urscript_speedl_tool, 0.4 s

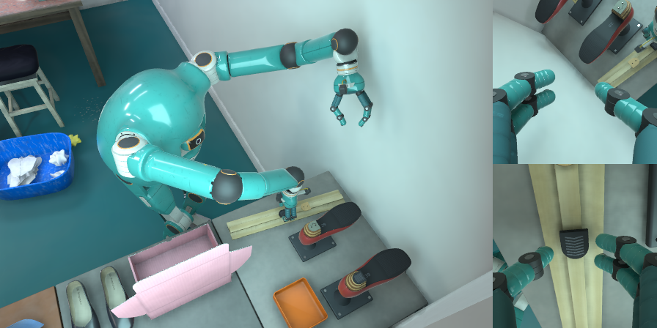R 202 1215 653, 0 100 0, 30 0 -95, 42, tips 0 -30 145, 12 29 147, -12 28 146. L 362 796 744, 24 82 -52, -82 46 34, 40, tips 0 29 145, 12 -28 147, -12 -28 147. Base. Camera 2001, 4 81 58, 100 -5 0

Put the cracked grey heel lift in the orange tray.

speedl(in_tool([0.000, -0.002, -0.020, 0.00, 0.00, 0.00]), a=5) # right
rq_move(163) # right
set_thumb([0.000, 0.000, 0.000]) # right
set_index([0.000, 0.000, 0.000]) # right
set_middle([0.000, 0.000, 0.000]) # right
speedl(in_tool([0.000, 0.000, 0.000, 0.00, 0.00, 0.00]), a=5) # left
rq_move(175) # left
set_thumb([0.000, 0.000, 0.000]) # left
set_index([0.000, 0.000, 0.000]) # left
set_middle([0.000, 0.000, 0.000]) # left
set_base([0.000, 0.000, 0.000])
